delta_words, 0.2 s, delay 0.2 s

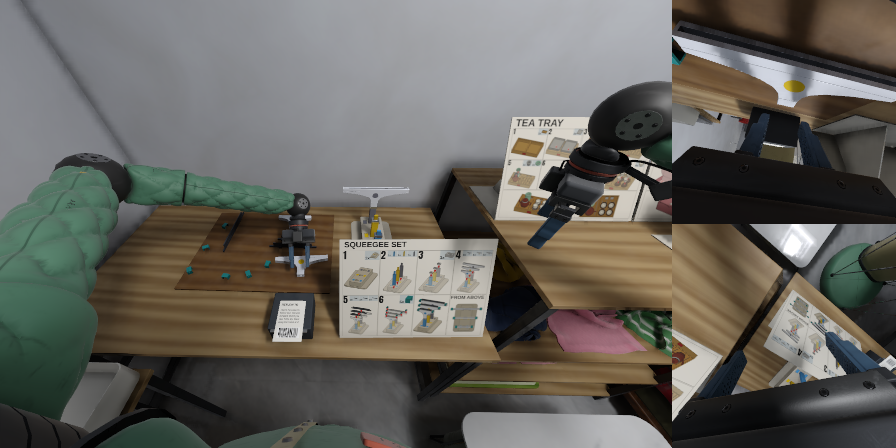R 420 315 334, -1 100 0, -66 0 -75, 110. L -128 637 479, 4 67 -74, 100 0 6, 41. Base. Camera 698, 0 68 73, 100 0 0

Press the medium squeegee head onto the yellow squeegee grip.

R right 0 L left 1 down 3 near 1 tipaway 0 B500500500
